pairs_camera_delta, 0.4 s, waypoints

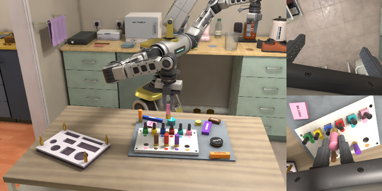R 110 49 1282, 3 91 42, 96 9 -26, 18. L 668 -388 1801, 2 91 41, 61 -34 71, 110. Base. Camera 738, -2 -91 -42

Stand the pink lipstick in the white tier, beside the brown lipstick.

R: position x=-72 y=+23 z=-63 rotation rx=-0.3 ry=-0.3 rz=+0.1 grip=-4 | L: position x=+0 y=+0 z=+0
